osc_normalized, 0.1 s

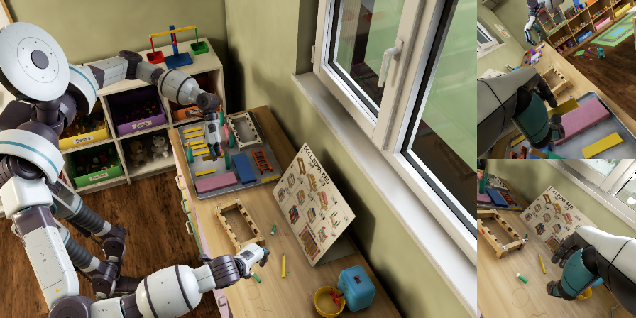R 779 -301 210, 11 14 -98, 61 77 18, 40, tips 22 27 153, 34 88 154, 9 88 154. L 575 299 142, 5 -17 -98, -32 93 -18, 6, tips 24 -38 133, 27 -75 136, 8 -55 80. Base. Camera 843 -1106 1564, -8 70 -71, 100 6 -5

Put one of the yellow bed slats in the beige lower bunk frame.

[0.000, 0.000, 0.000, 0.000, 0.000, 0.000, 0.33, 0.000, 0.000, 0.000, 0.000, 0.000, 0.000, 0.000, 0.000, 0.000, 0.061, -0.136, -0.030, -0.005, -0.003, 0.017, 1.00, 0.000, 0.000, 0.000, 0.000, 0.000, 0.000, 0.000, 0.000, 0.000, 0.000, 0.000, 0.000]
